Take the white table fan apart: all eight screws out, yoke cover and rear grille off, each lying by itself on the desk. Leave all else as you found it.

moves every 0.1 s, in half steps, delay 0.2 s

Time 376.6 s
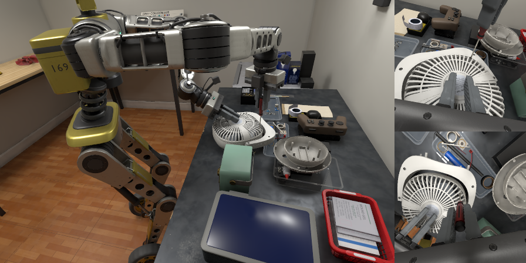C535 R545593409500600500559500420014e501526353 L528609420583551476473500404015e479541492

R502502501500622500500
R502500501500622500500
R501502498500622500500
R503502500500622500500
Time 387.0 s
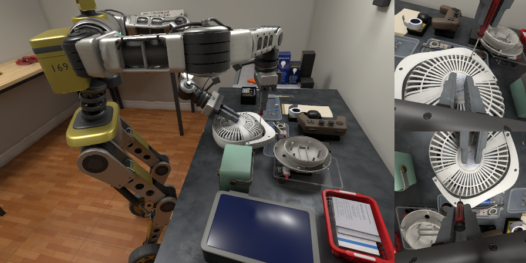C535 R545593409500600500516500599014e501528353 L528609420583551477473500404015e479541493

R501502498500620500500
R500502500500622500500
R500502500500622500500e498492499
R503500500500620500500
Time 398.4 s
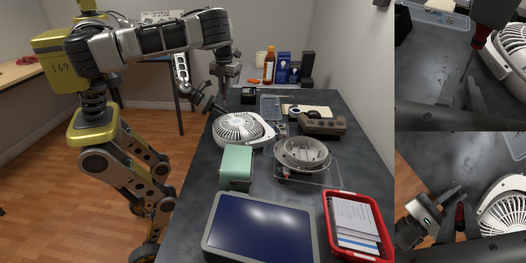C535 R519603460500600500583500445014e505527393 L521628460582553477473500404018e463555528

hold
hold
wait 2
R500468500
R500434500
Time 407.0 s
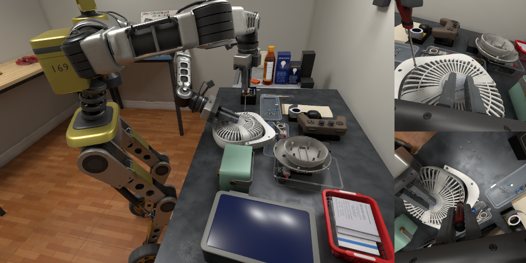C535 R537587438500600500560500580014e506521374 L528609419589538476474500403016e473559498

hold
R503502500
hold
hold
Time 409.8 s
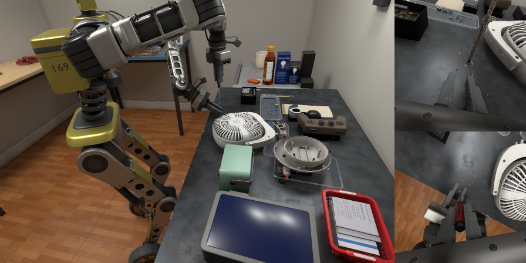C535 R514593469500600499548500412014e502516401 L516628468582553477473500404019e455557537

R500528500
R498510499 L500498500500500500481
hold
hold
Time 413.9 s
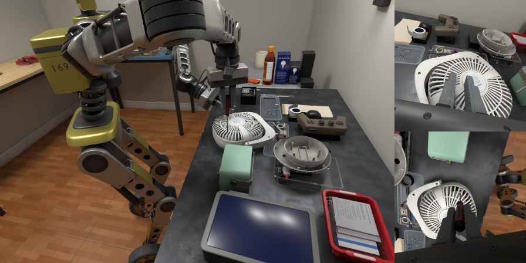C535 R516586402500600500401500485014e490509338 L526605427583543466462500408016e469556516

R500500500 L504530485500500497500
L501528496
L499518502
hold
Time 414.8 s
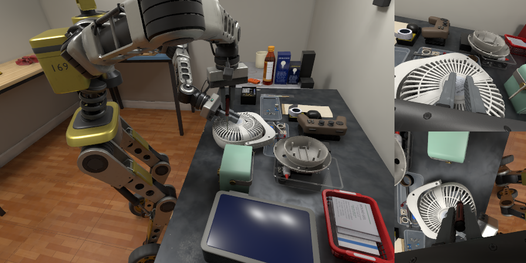C535 R516586402500600500401500485014e490509338 L528609419585538464462500408016e470563505

R502522501
R502514501
R500512500
R501510498
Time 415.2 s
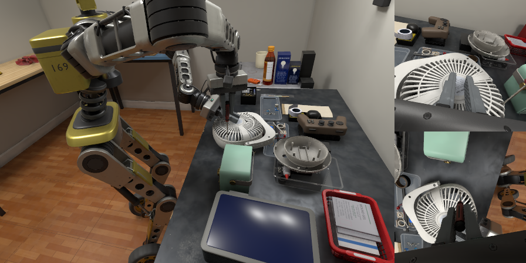C535 R515592402500600500401500485014e491512339 L528609419585538464462500408016e470563505

R501508498
R501508498
R498512499e501512496
hold
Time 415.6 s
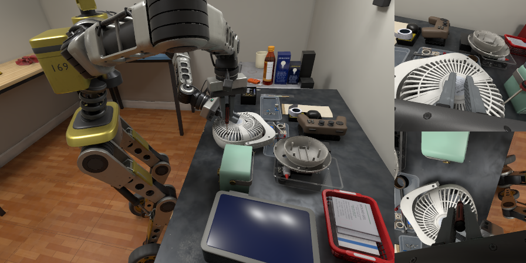C535 R515594402500600500401500485014e491513339 L528609419585538464462500408016e470563505

hold
hold
R500512497500450500500
R500512497500400500500
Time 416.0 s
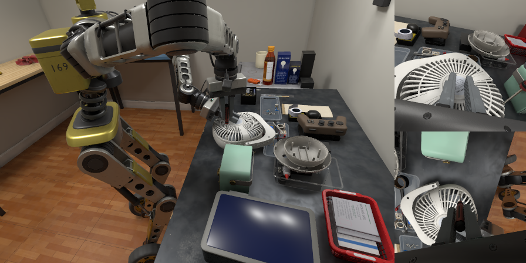C535 R515594402501600500401501485014e491514339 L528609419585538464462500408016e470563505

R500512497499380502500
R500512497499378502500e502506501
R500512497499378502500e500504497
R500510497499378502500e502506501
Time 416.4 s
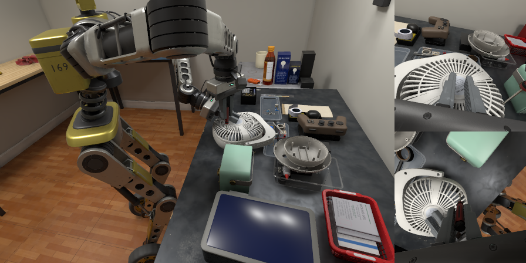C535 R515594402501600500425501433014e491515338 L528609419585538464462500408016e470563505

R500510497499378502500e501508498
R500510497499386502500e501510498
R500510497500428503500e500506497
R500510497500472503500
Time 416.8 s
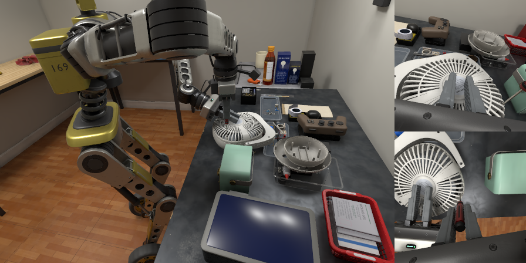C535 R515594402501600500505500400014e491515338 L528609419585538464462500408016e470563505

hold
hold
R501506498
R503500500
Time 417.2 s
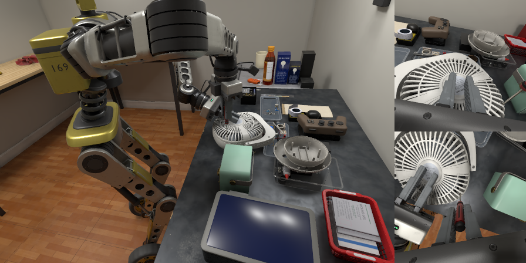C535 R515594401501600500537500407014e491516337 L528609419585538464462500408016e470563505

hold
R500502500500492500500
R500506500500450500500
R498510499500406500500
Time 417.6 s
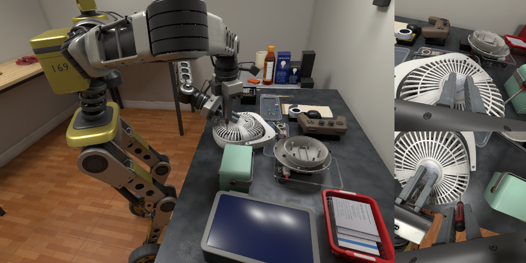C535 R515594401500600500537500407014e491516337 L528609419585538464461500408016e470563505

R500512497500384500500e500506497
R501512498500378500500e500502500
R501512498499378502500e502504501 Le504494498
R501512498499378502500e501508498
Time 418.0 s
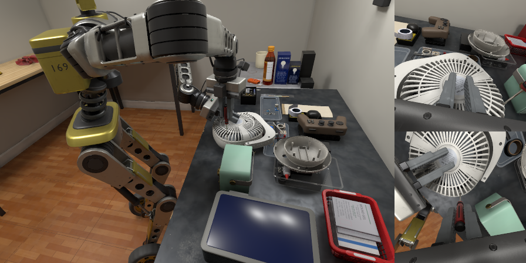C535 R515594401501600500581499442014e491517337 L528609419585538465462500408016e470563505

R501512498500378503500e501508498
R501510498500386503500e501510498
R501510498499428502500e502504501
R501510498499472502500
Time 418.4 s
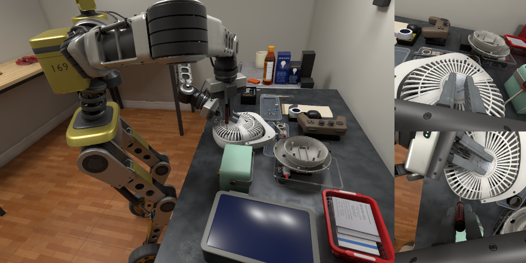C535 R515594401501600500593499537014e491517337 L528609419585538465462500408016e471562505

hold
hold
R501506498
R504500498
hold
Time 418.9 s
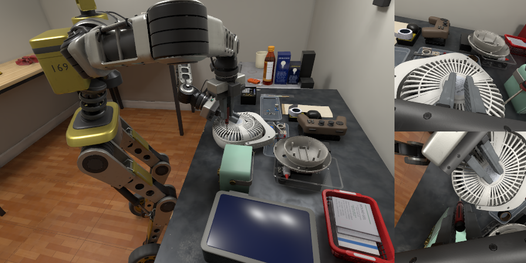C535 R515594401500600500583500556014e491517337 L528609419585538465462500408016e471562505

R503502500500492500500
R500506500500450500500
R500510500502406501500
R498510499502384501500e500508497
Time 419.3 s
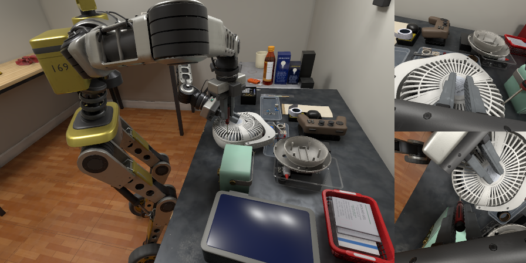C535 R516594401500600499579500562014e491517337 L528609419585538464462500408016e471562505

R500510500500378500500e500504497
R500510500499378502500e502504501
R500510500499378502500e502506501
R501510498500378503500e502506501
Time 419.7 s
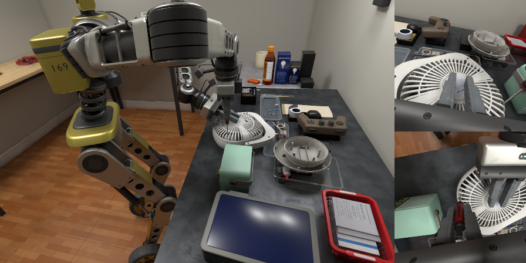C535 R515594401501600500506500600014e491518337 L528609419585538465462500408016e471562505

R501510498500386503500e502504501
R498510499500428500500
R498510499500472500500
hold
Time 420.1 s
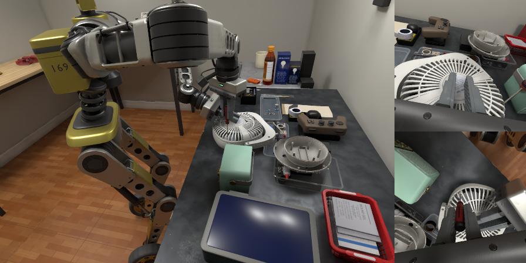C535 R516594401500600500431500572014e491518337 L528609419585538465462500408016e471562505

hold
R500504500
R500496503499508502500
R500490503500546503500
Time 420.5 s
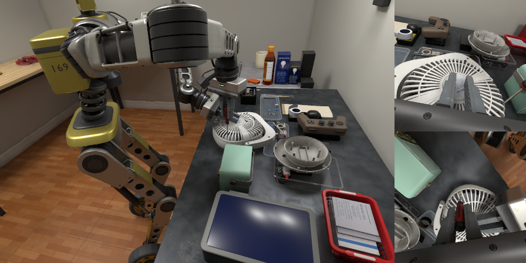C535 R515594401501600500427501568014e491519337 L528609419585538465462500408016e471562505

R503486500502588501500
R504486498500608500500e497490498
R501486498500610500500e497486500
R502486501500612500500e497488500
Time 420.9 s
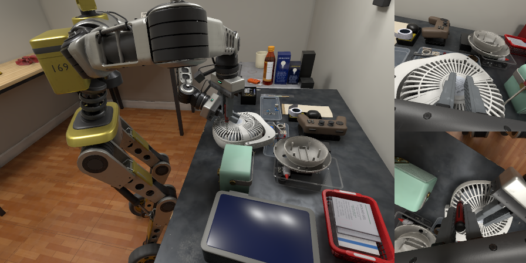C535 R515592401500600500462500593014e491518337 L528609419585538464462500408016e471562505

R500488500500612500500e497490500
R501488498500612500500e495490496
R501488498500612500500e497490500
R501488498500612500500e495490496
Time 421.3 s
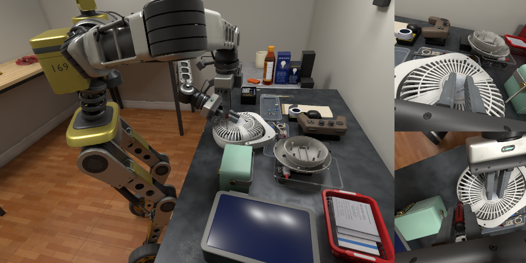C535 R515589401500600500542500591014e490516337 L528609419585538464462500408016e471562505

R502490501500612500500e497490500
R500494500502612501500e497492500
R502498501502612501500
R500502500500612500500
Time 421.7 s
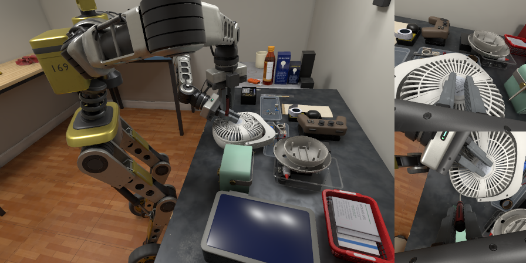C535 R515586401500600500595500530014e490513336 L528609419585538464461500408016e471562505

R500502500500612500500e499492502
R500502500500610500500
R502500501500610500500
R502502501499612502500e501490506
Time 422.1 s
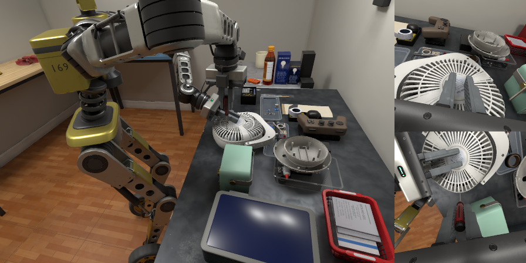C535 R515586401500600500587500450014e489512337 L528609419585538465462500408016e471562505

R503502500500612500500
R502500501500612500500
R500500500500612500500
R500502500500612500500e501506498
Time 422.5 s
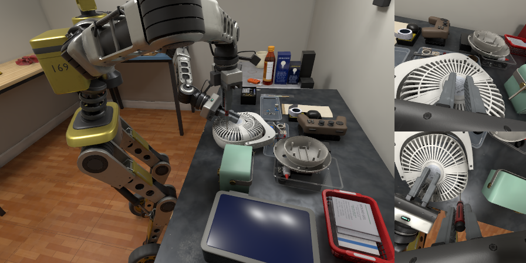C535 R515586402500600500522500403014e489510338 L528609419585538464462500408016e471562505

R502502501502612501500
R503502500502612501500
R503500500500612500500
R502500501500612500500e499488504
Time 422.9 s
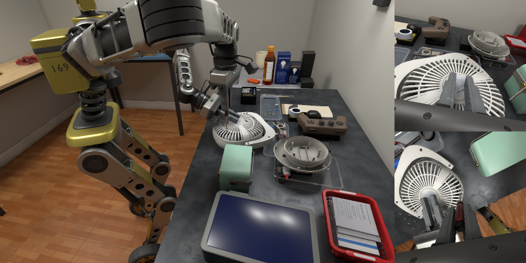C535 R515586402500600500443500418014e489511337 L528609419585538464462500408016e471562505

R502500501500604500500
R503500500499566502500
R503502500
R501502498500504500500
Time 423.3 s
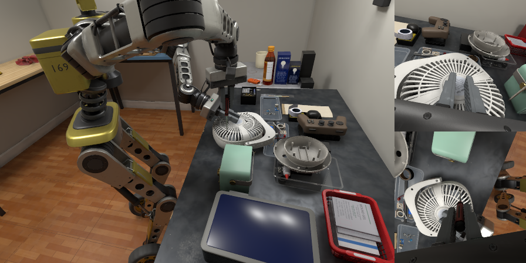C535 R515586402500600500402500480014e489509338 L528609419585538465462500408016e471562505

R500502500
hold
R502504501
R503518500
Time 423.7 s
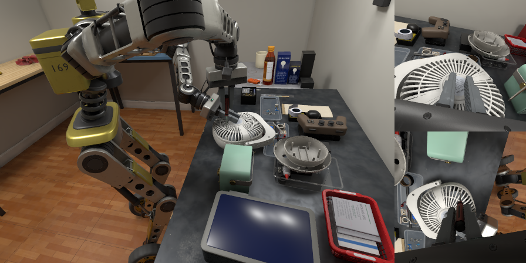C535 R515586402500600500401500485014e489509338 L528609419585538465462500408016e471562505

R503530500
R503530500
R503522500
R502516501
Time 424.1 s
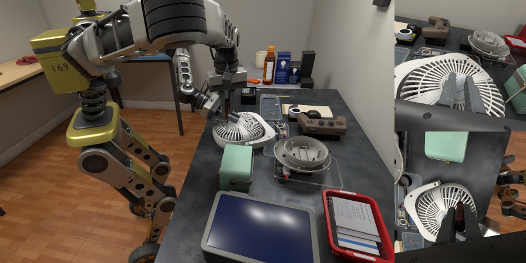C535 R515590402500600500401500485014e490511339 L528609419585538465462500408016e471562505

R502512501
R503510500e502514497
R501508498e500518490
R498510499
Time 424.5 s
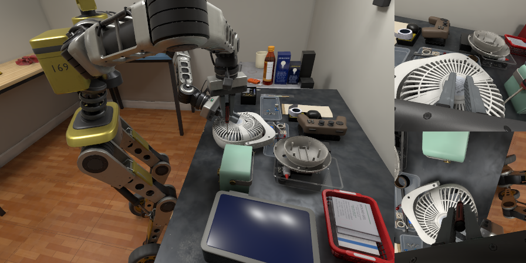C535 R515594402500600500401500485014e491512339 L528609419585538465462500408016e471562505

R498512499
R498510499
hold
hold
